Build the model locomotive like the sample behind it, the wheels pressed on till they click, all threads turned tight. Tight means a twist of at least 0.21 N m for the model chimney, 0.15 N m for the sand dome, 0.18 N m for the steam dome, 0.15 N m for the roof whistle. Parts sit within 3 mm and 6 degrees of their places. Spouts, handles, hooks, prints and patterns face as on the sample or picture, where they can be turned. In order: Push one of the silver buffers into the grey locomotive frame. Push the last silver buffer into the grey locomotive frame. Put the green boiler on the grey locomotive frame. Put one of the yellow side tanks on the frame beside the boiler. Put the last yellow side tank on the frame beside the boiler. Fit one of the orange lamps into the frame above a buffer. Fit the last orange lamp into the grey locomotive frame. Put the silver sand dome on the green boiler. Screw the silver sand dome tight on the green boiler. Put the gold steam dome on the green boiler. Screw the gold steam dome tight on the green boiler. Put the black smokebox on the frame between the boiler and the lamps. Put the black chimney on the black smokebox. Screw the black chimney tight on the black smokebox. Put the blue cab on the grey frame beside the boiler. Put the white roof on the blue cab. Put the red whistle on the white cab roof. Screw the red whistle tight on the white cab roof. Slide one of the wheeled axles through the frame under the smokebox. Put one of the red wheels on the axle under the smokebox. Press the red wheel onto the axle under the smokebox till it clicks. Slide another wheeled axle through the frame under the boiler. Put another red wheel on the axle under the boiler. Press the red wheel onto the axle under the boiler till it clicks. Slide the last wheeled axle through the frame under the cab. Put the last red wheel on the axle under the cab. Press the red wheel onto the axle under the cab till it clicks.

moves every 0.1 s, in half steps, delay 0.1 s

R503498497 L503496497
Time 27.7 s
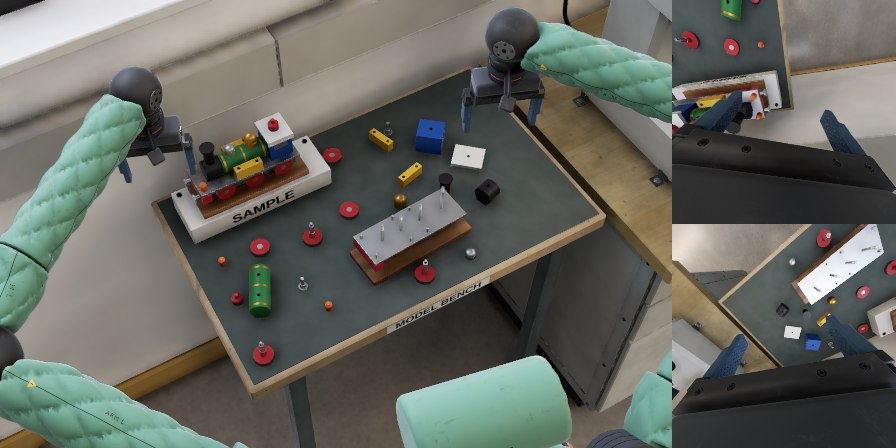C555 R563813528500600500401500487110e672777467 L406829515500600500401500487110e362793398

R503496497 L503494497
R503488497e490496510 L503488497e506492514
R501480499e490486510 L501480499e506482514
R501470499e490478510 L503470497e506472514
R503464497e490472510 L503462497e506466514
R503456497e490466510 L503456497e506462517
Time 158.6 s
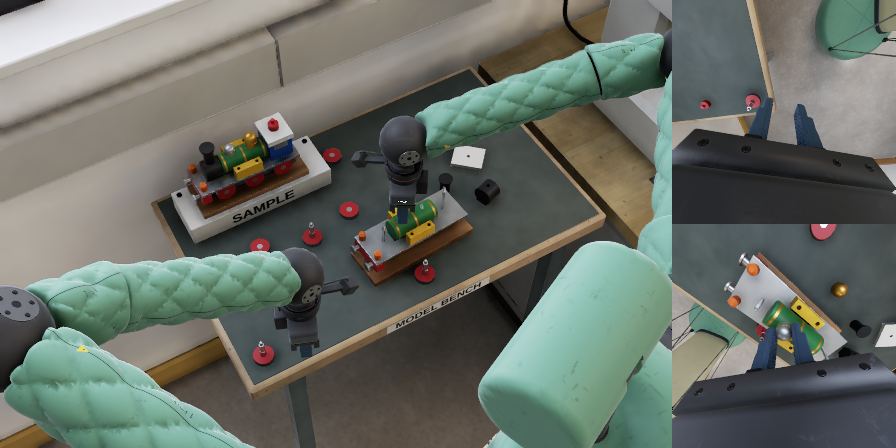C555 R520858511501600500517500599021e639766521 L475849436500600500513501401031e402717365

R496498496501612501500e492510503
R496498496501612501500
R496498496501612501500e492508503
R496498496501610501500
R496498496501610501500
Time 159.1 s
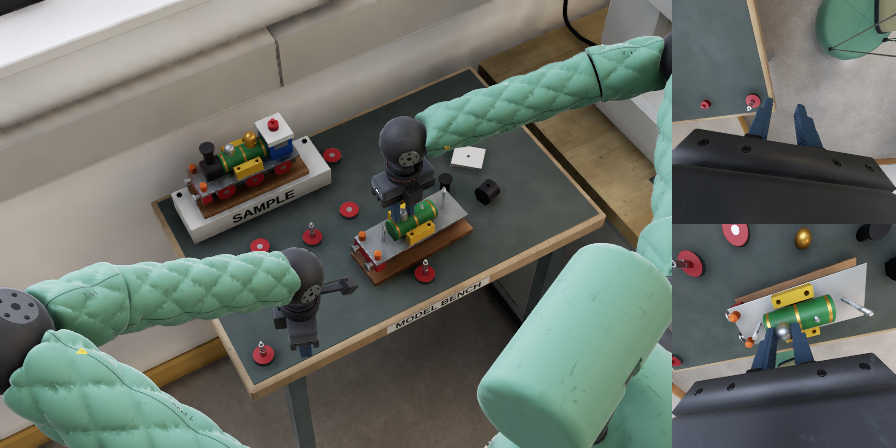C555 R520859511501600500592499538021e640767521 L475849436500600501513501401031e402718365

R496498496500612500500e492512503
R497498497500610500500
R497498497501612501500e492506503
R497498497501604501510
R497498497500554500508
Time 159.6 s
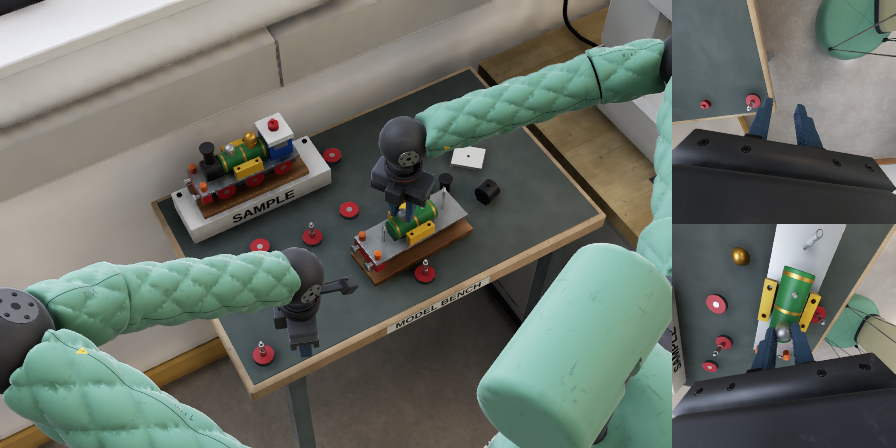C555 R519859511500600500583500445021e640769521 L475849436500600501513501401031e403718365

R498498496500492500500
R500498497501438501500
R500496497500408503500e489494503
R500496497499392501500
R500494497500388500500
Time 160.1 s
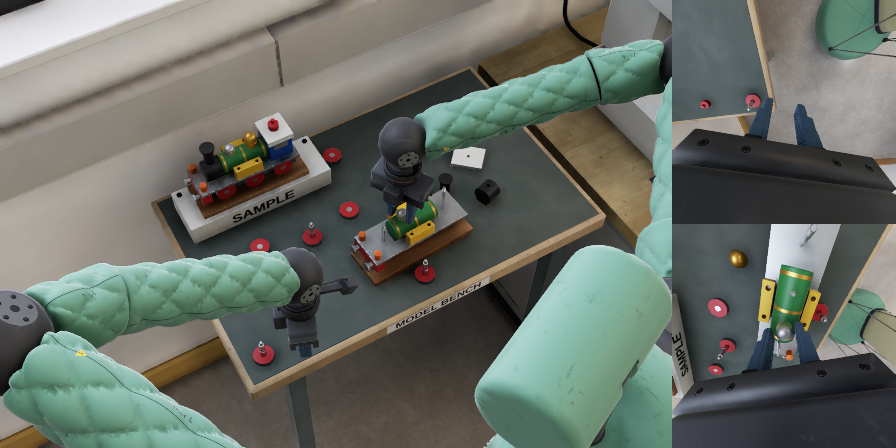C555 R519859511500600500590500456029e640769521 L475849436500600500513501401031e403718364

R501498496500388500500e485496505
R500498497500388500500
R500496497500388500500
R500498497501388501500e489502503
R500496497501390501500
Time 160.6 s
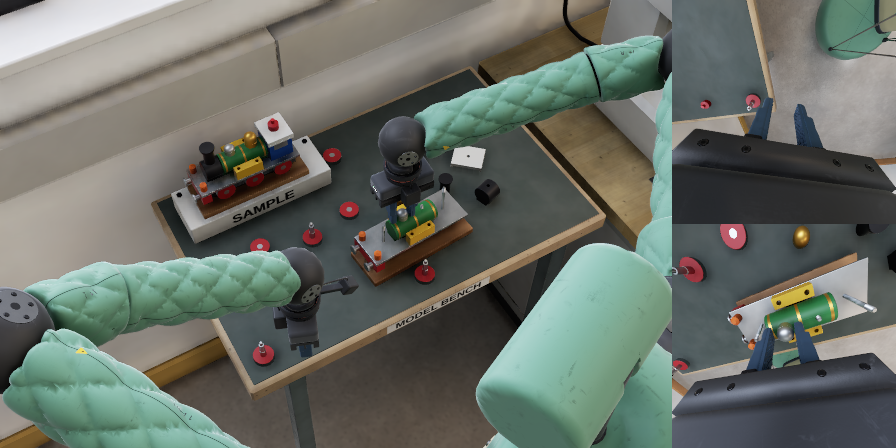C555 R519859511501600499586500551029e640767521 L475849436500600500513501401031e403718365

R500496497500390500500e487496505
R500496497500390500500
R500496497500388500500e486494503 Le500508506
R501498496500390500500
R500496497500390500500e486498503
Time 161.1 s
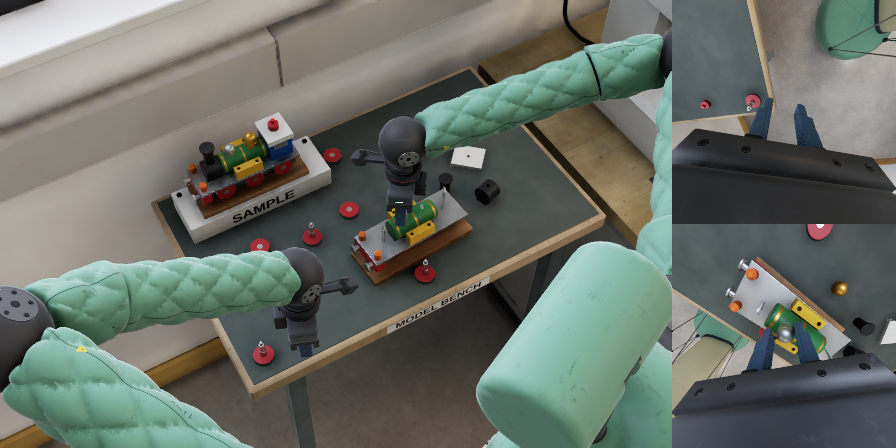C555 R519859511500600500503500600029e639766521 L475849436500600500513501401031e403717365

R500496497500392500500
R500496497500390500500e487494505
R500496497500390500500
R500498497500390500500
R501502496500390500500e489500503
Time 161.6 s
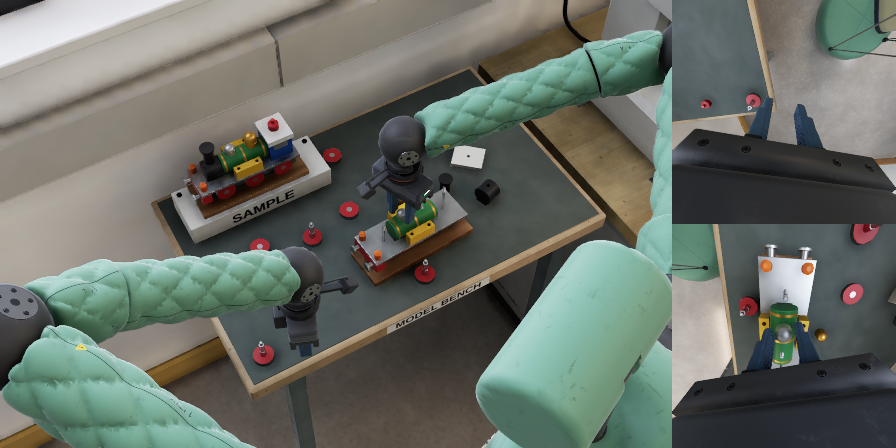C555 R519858511500600500418500557029e639764521 L475848436500600501513501401031e403716366

R500496497500388500500
R500494497500390500500
R498494496500390500500e486494503 Le500508506
R500496497500388500500
R500496497500390500500
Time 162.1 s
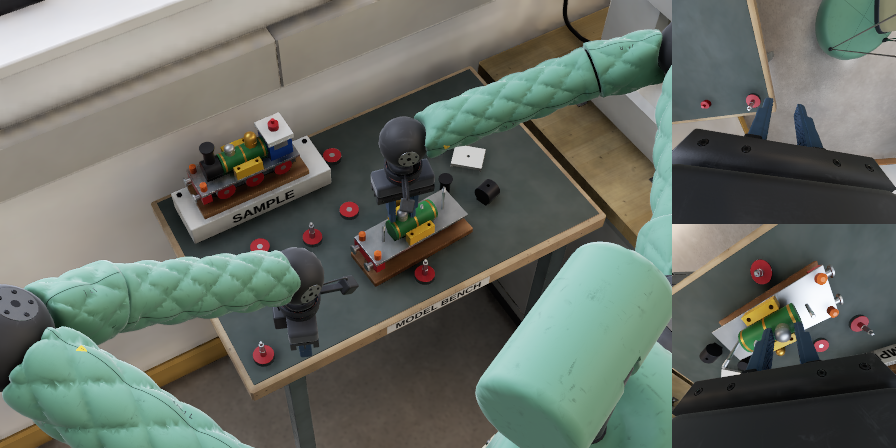C555 R519859511500600500407500463029e639763521 L475849436500600501513501401031e403717365

R500496497500388500500e486498503
R500498497500398500500
R500496497500434500500
R500494497500472500500
hold
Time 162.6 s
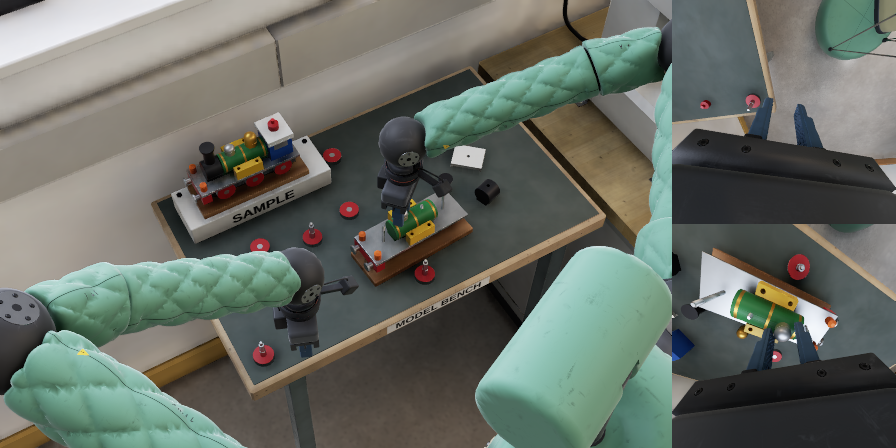C555 R519859511500600500468500405029e638762521 L475849436500600501513501401031e403717364

hold
R500498497500516500482
R500498497500536500500
R500498497501566499500
R500498494501594499500e487504505
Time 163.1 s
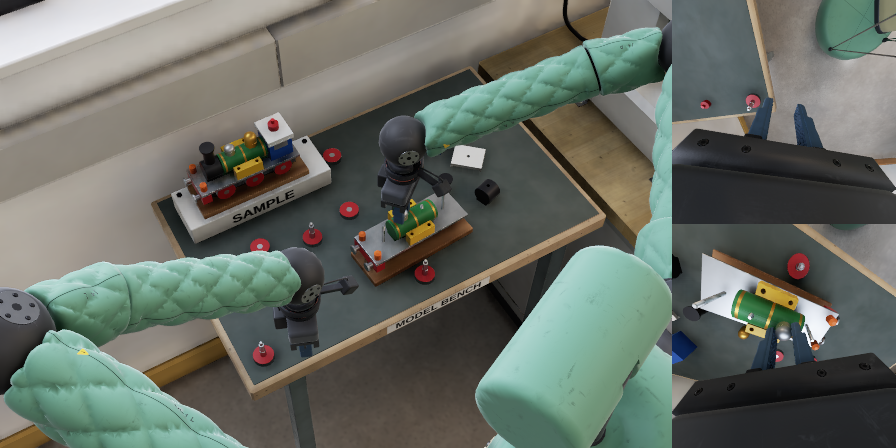C555 R519859511500600499459499409021e639762521 L475849436500600500513501401031e403717365

R500498494500610500500
R498498493500610500500
R498498493500612500500e489508503
R498498493500612500500
R497498492500612500500
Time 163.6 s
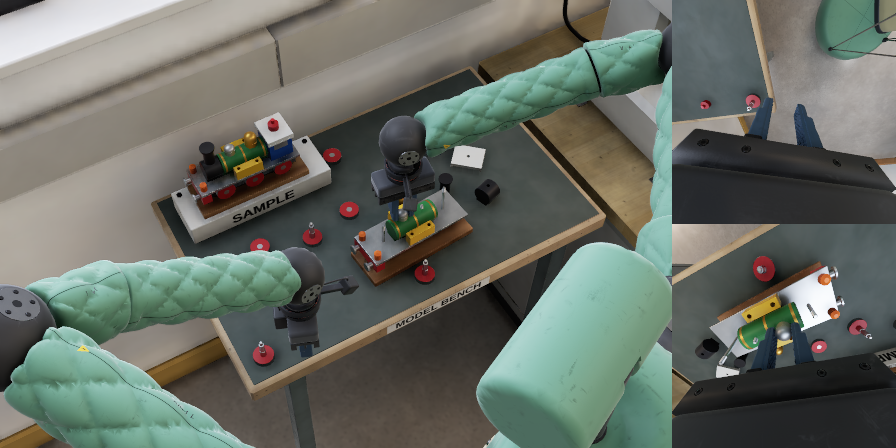C555 R519859512500600500403500476021e639763521 L475849436500600500513501401031e403717365

R497498492500610500500e489510503
R497498492500610500500e490504504
R497498492499614501500e489506503 Le500510508
R496498493499612501500
R496498493500612503500
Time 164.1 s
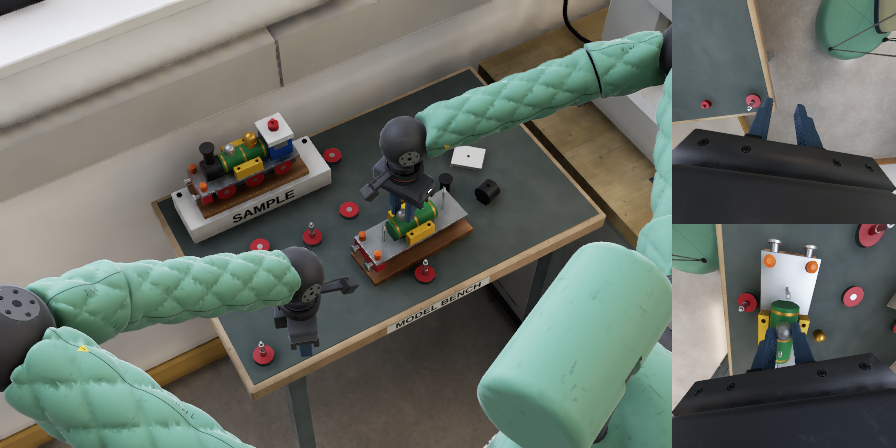C555 R520859512501600500427501568021e639764521 L475848436500600501513501401031e403717365

R494498492501612501500e492512503
R494498494500612500500e490504504
R494498494500610503500e489508503
R494498494500614503500e493512502
R493498496500612503500e493510502
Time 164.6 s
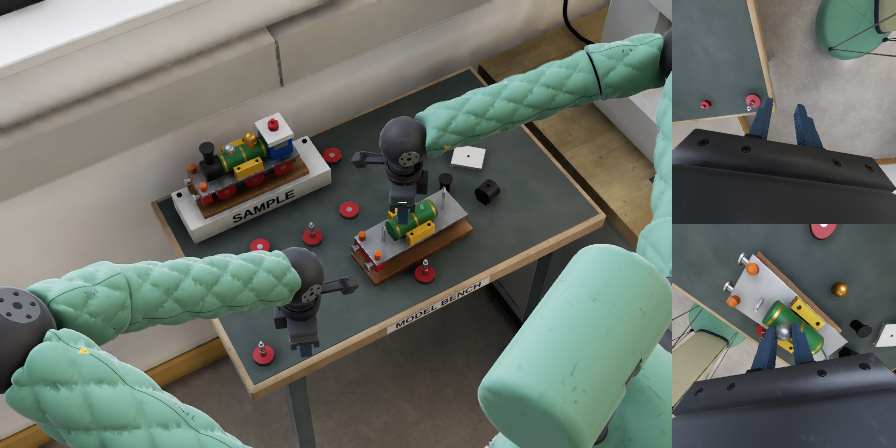C555 R520859511501600500518500598021e639766521 L475848436500600501513501401031e403717365

R493498496501612501500e492512503
R494498497501610501500e492510503
R494498497501610501500
R494498497501612501500
R496498499501612501500e492508503
